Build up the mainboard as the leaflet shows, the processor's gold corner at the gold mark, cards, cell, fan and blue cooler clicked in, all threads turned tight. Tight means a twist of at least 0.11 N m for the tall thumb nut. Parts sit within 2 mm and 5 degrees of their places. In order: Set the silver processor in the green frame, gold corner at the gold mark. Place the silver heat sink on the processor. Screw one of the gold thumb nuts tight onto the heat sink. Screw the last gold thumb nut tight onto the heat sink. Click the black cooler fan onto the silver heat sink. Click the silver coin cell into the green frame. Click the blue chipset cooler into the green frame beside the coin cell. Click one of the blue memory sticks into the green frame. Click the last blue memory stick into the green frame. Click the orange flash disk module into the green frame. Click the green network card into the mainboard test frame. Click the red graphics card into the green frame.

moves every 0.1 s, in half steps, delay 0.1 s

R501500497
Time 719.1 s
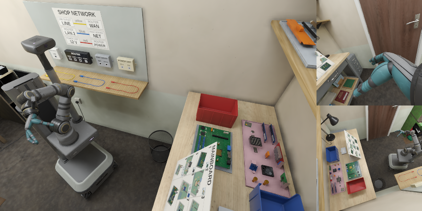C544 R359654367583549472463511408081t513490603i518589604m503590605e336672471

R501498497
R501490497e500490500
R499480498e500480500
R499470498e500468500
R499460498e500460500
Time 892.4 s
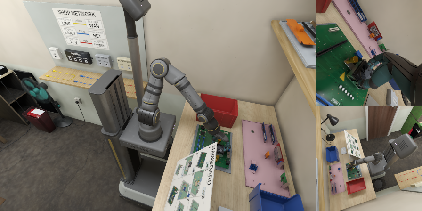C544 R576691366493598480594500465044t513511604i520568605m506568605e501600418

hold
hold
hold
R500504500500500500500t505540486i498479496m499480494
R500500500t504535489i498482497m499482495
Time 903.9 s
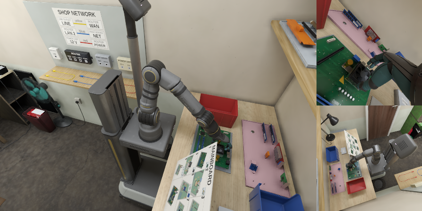C544 R576687366500600500593500464056t512504605i519576606m505569604e494595402

Rt500489498i495509498m501479468
hold
hold
Rm500499495
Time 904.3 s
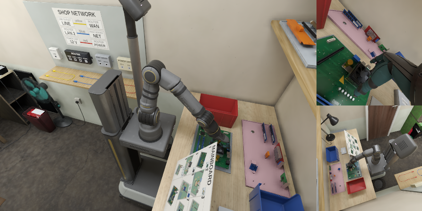C544 R576687366500600500593500464060t512490603i513589604m505537568e494595402

Rt500504501i500499500m500500496
R511498503500492500500t500510500i500494502m500500497
R526494512500482500500t500513495i500489497
R546488522500474500500t501514488i500485490
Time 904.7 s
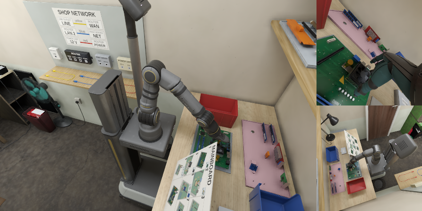C544 R577687366499600500594500466056t512494604i513587604m505537563e494595401

R566486533500470500500t501511488i500488487
R586488547502468500500t501510492i500491490
R600490554501468498500t501511496i501490495
R607490558501468498500i501490498
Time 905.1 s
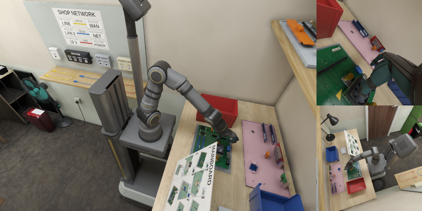C544 R588685372499600499599501483030t513510592i513569593m505537563e502597403

R610492562500468498500t501506499i501495499
R612496561502468500500t500501500i500499500e585548529
R612500561502470500500t500504499i500496499m500500498
R612506561502470500500t500499500i500499500m500500499
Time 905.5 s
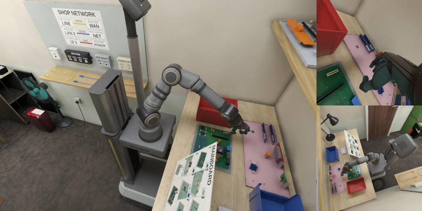C544 R608684383500600499600500503018t514519590i514561591m505537563e517604409

R612512561500470498500t500501499i500497499
R606522556500468498500t500498501i500501501m500500501
R599532552500468498500t500500501
R578548543501470498500i500501501
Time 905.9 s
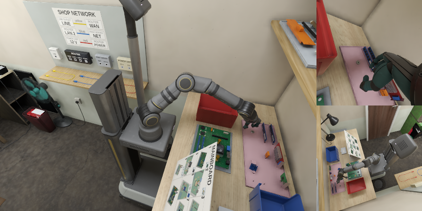C544 R628686395499600500597501523016t514519590i514558591m505537562e533617410

R557560531501470498500
R535562518501470498500
R518558508500470498500
R507546502500476498500
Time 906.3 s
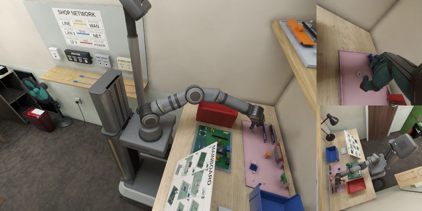C544 R640696402499600500591500542016t514519591i514559592m505537562e543633405

R502534500
R500518498
R500508498
hold
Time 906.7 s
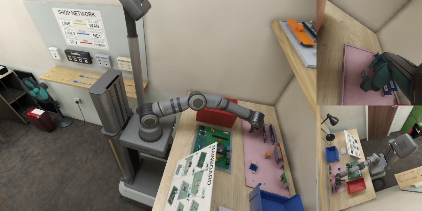C544 R641703402500600500586500551016t514519591i514559592m505537562e546639402

hold
R500504498500498500500
R501510498
R501514498
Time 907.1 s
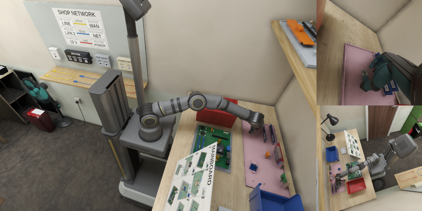C544 R641704402500600500585500552016t514519591i514559592m505537562e546639402

R500514498
R500510498
R500508498
R500506498
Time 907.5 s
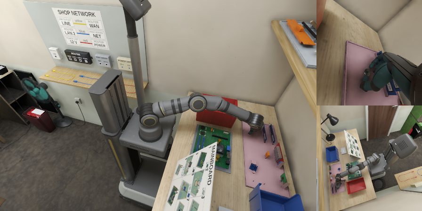C544 R642707402500600500585500552016t514519591i514559592m505537562e547641401

R500504498
R498502499
Rt500503499i500497500
Rt501505499i501495500
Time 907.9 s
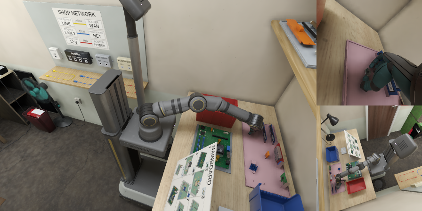C544 R642708402500600500585500552016t514520591i514560591m505537562e547641401

R500502498
Ri500495500
Ri500495500
Rt500501500
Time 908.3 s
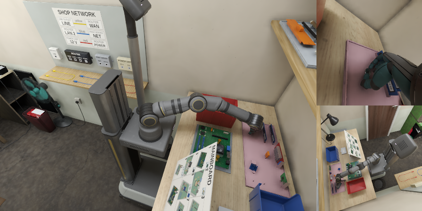C544 R642708402500600500585500552009t515524590i515554591m505537562e547641401

Rt500502500i500500501
Rt499500500i500499500
Rt500502499i501497499m500500498
Rt500501499i501496498m500500497
R500500498t500503499i500495499
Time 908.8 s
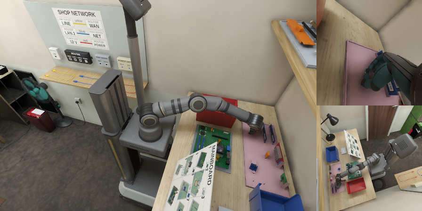C544 R642708402500600500585500552008t515525590i515553591m505537561e547641401

R498492499i500496499m500500497
R498484499
R497470497501496496500m500500498
R492460494501492487500t501505498i501495498m500500498e487462505
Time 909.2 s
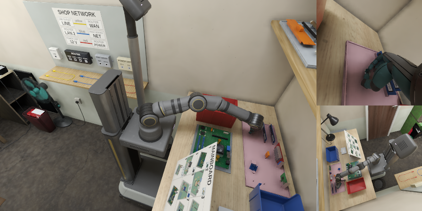C544 R642706402500600500585500552008t514525590i515552592m505537558e546640401

R473452482501486477500
R448450473499482469500t501506498i501494498m500500498
R416456467496478468500
R391468467493476471500t500507497i501493497m500500498
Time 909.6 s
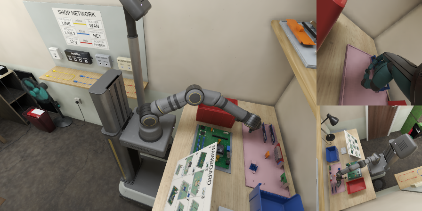C544 R636698398516599501579487560008t515525590i515552592m505537556e541629401

R376482475493476481500
R373488484493476489500
R371494494493476496500m500501498
R373496502494476499500
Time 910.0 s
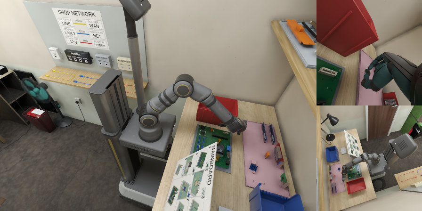C544 R614694394528596499567481571008t514525590i515552592m505537554e527610396

R373498510494476501500
R375500518495476503500
R379502525495476503500
R384504532497476505500
